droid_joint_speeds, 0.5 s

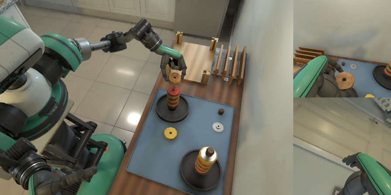R joints 52 -2 -1 139 -20 -88 100, 505 -249 461, 93 32 17, 34 -93 -11, 96, tips 15 -12 123, 21 106 124, 4 106 125, -13 107 122, -28 104 102. L joints 48 57 -9 119 58 -88 73, 536 269 243, 28 -49 -82, -87 -49 0, 30, tips 15 -16 124, 16 -76 125, 6 -45 64, -10 -42 58, -22 -41 52. Torso joints 229. Base. Camera 641 -253 855, -24 53 -82, 94 34 -6

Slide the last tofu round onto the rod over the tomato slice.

[0.00, 0.00, 0.00, 0.00, 0.00, 0.00, 0.00, 0.00, 0.000, 0.000, 0.000, 0.000, 0.000, 0.000, 0.000, 0.000, 0.000, 0.000, 0.000, 0.000, 0.000, 0.000, 0.000, -0.05, 0.02, 0.04, 0.00, 0.02, 0.02, -0.02, 0.85, 0.000, 0.000, 0.000, 0.000, 0.000, 0.000, 0.000, 0.000, 0.000, 0.000, 0.000, 0.000, 0.000, 0.000, 0.000, 0.000, 0.000, 0.000, 0.000]
